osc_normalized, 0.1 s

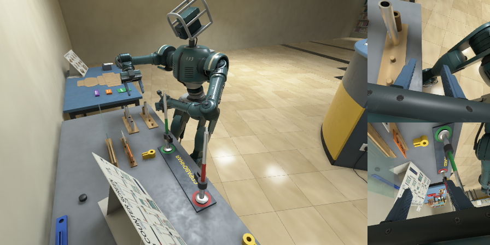R 466 -37 331, 24 65 -72, -93 36 1, 66. L 236 -86 121, -43 -64 -64, -84 55 2, 48. Base. Camera 1015 795 721, -64 -56 -52, -66 75 0

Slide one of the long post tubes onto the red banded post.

[0.024, -0.089, 0.103, 0.000, 0.000, 0.000, -0.20, 0.075, -0.130, 0.005, -0.027, 0.015, 0.071, 0.13, 0.000, 0.000, 0.000]
